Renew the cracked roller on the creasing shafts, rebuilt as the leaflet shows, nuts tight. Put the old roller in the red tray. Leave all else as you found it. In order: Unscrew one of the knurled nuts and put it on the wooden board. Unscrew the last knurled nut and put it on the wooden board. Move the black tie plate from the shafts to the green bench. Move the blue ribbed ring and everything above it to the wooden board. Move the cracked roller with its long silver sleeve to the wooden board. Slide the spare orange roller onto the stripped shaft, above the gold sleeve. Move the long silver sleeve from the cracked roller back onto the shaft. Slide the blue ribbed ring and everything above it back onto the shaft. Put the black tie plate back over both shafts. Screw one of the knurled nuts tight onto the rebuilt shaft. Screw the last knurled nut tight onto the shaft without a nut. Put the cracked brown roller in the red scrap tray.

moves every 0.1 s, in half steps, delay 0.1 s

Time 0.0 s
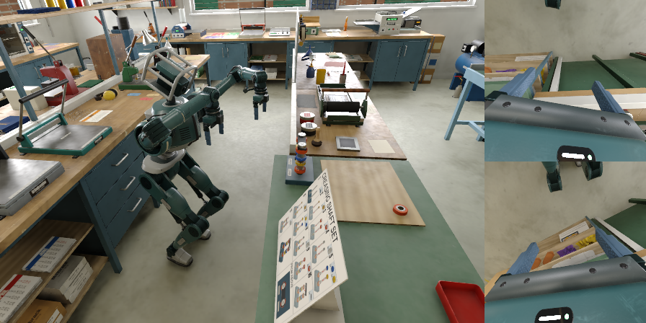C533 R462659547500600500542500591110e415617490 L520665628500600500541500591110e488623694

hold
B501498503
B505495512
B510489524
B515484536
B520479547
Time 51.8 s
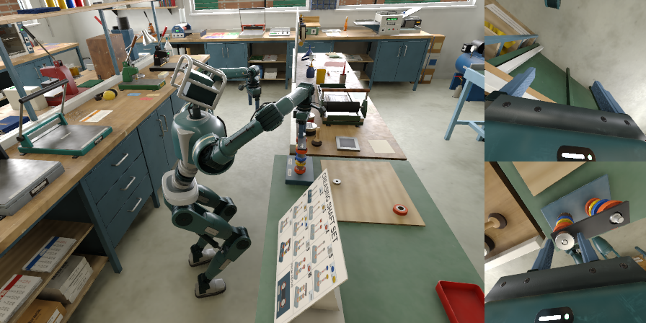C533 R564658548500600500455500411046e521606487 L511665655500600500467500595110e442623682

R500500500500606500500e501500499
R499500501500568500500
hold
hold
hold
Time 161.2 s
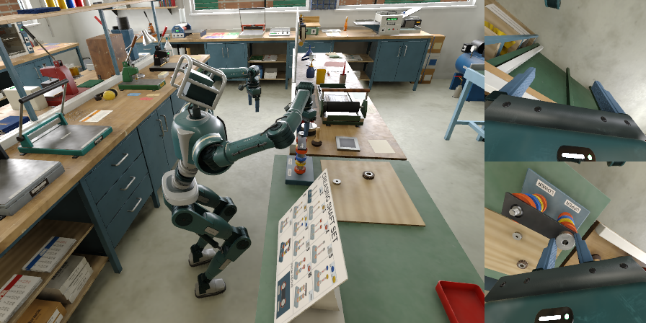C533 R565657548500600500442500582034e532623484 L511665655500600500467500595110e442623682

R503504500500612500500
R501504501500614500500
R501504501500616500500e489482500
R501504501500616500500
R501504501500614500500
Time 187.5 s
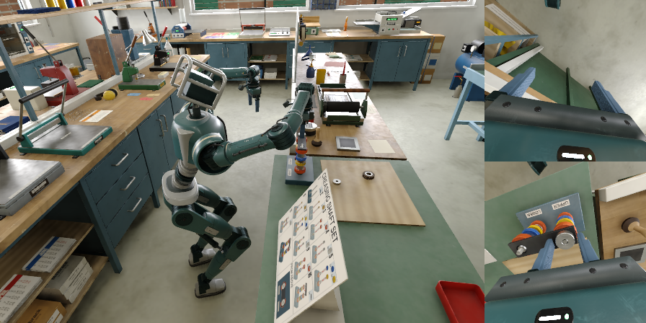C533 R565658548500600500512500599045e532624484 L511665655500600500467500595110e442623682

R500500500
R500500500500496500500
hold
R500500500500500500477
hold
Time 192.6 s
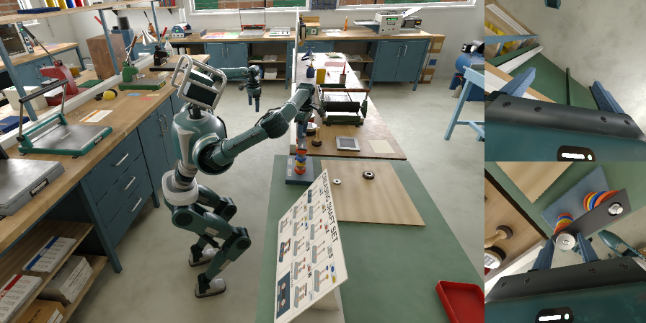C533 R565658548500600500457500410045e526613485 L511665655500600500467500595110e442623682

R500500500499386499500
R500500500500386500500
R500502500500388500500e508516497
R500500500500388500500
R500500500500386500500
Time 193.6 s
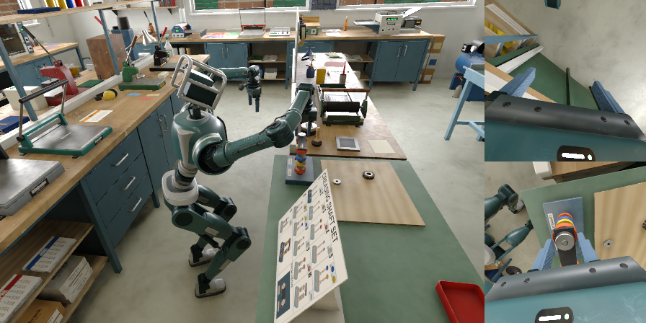C533 R565658548500600500600500498045e531621484 L511665655500600500467500595110e442623682

hold
hold
R500500500500500500477
hold
hold
hold
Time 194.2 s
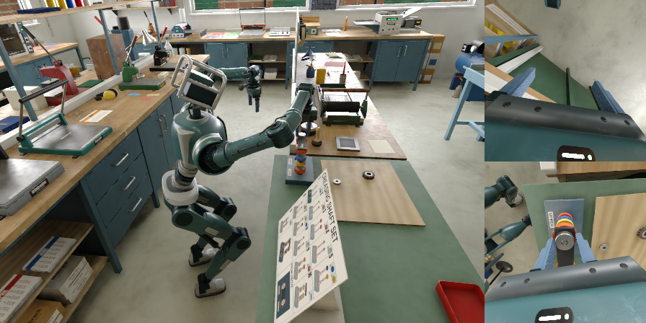C533 R565658548500600500600500503036e531622484 L511665655500600500467500595110e442623682

hold
hold
R503500500500508500500
R503500500500546500500
R503500500500590500500
R503500500500614500500e489480500
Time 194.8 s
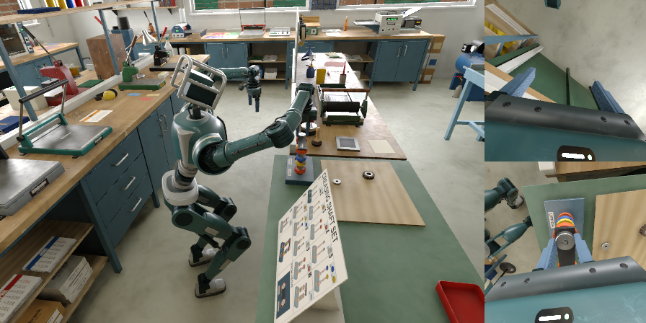C533 R565658548500600500600500492035e531621484 L511665655500600500467500595110e442623682

R503500500500618500500
R503500500500618500500
R501500499500618500500
R500500500500616500500
R500500500500616500500e486478503
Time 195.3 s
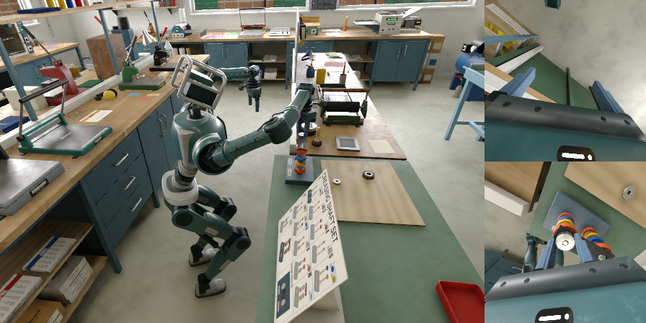C533 R565658548500600500546500411035e529617484 L511665656500600500467500595110e442623682

R500500500500616500500
R500500500500616500500
R500500500500616500500
R501500501500616500500e484476507
R500500503501614499500
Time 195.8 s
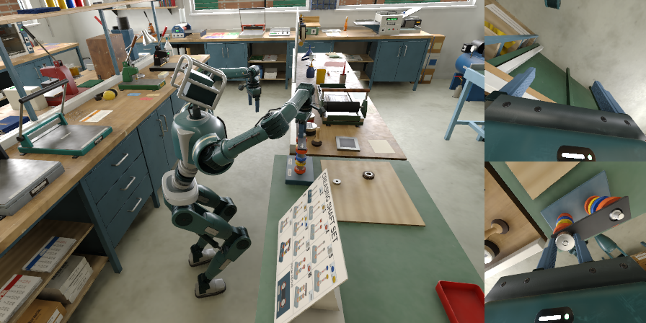C533 R565659548500600500448500415033e525612485 L511665655500600500467500595110e442623682

R500500503501608499500
R501500501500570500500
R503500500500530500500
hold
hold
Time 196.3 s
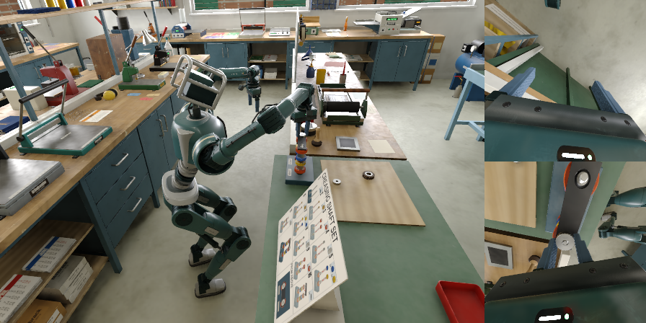C533 R565659548500600500404500471033e523608486 L511665655500600500467500595110e442623682

R501500501501544499500
R501500501501582499500
R503500503500568500500
hold
R503500500501508499500
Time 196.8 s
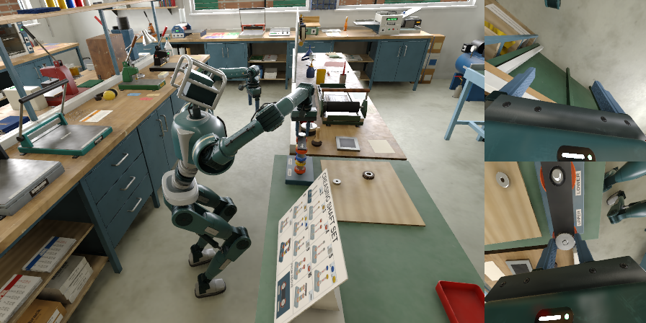C533 R565659548500600500400500508035e521606487 L511665656500600500467500595110e442623682

hold
hold
R501500499500502500515
hold
R501500499
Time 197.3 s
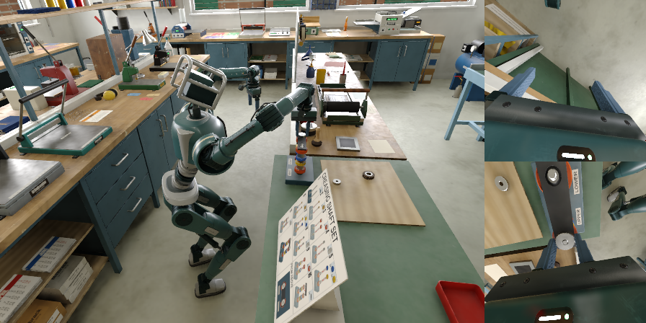C533 R565659548500600500401500511039e521606487 L511665655500600500467500595110e442623682

hold
R500500500
hold
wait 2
R500484500
R500466500500498500500
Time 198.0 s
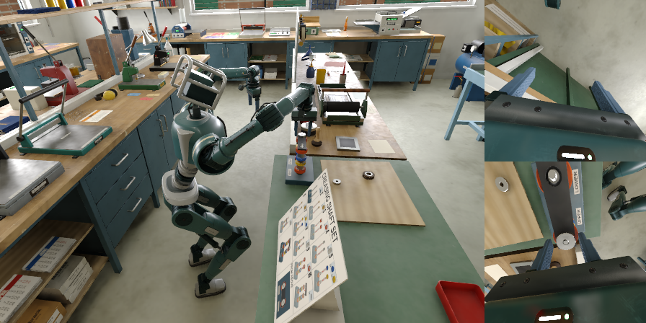C533 R565658548500600500401500511049e521606487 L511665655500600500467500595110e442623682

R504456496500490500500
R510460487500478500503
R531480469500454500500e504506493
R552504448499432499500
R565528438500416500500
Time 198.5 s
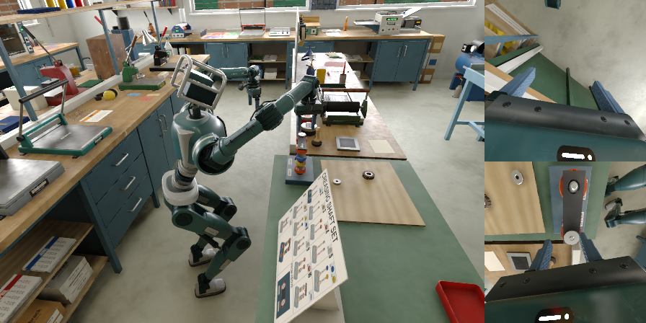C533 R569650543500600500401500487052e521605487 L511665656500600500468500595110e442623682

R567544437500408500500
R564554439500406500500
R561560442499406499500
R558568445500406497500
R554574444500406497500
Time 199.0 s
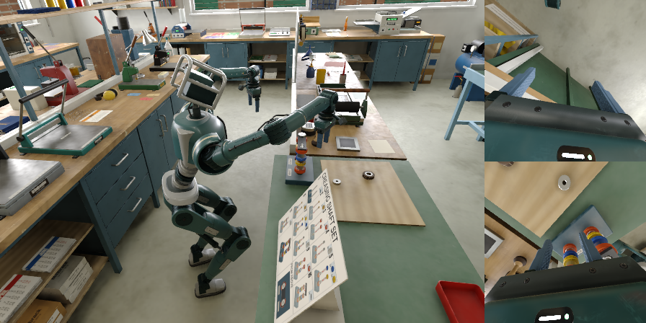C533 R586663527500600500443500418052e528617481 L511665655500600500467500595110e442623682

R548576444500406500500e516546482
R544576445500406500500e514542486
R540574446499408499500e510540484
R531566449500416497500
R520546463501434499500
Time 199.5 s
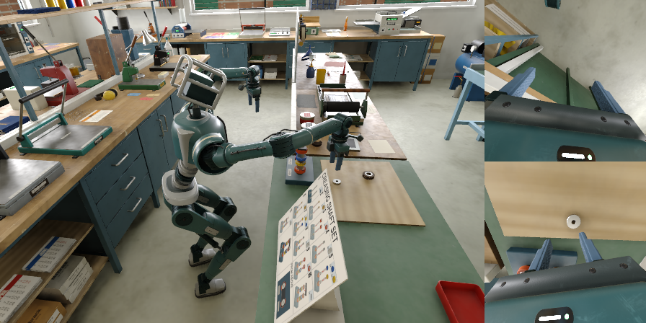C533 R598683513500600500523500403052e532630477 L511665655500600500467500595110e442623682

R511526477500456500500
R506510492499476499500
R501504499
hold
hold
